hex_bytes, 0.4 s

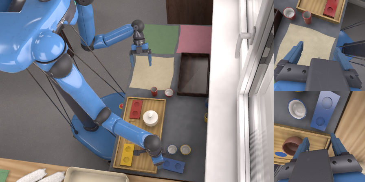R -99 1399 459, 2 100 -1, 25 -1 -97, 66. L -171 1354 1027, -2 82 -58, -100 0 4, 94. Base. Camera 1479, -12 84 52, 99 14 0

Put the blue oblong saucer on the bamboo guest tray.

9CD8C18497FB7D1B3C4C8800800800800800800000800800800
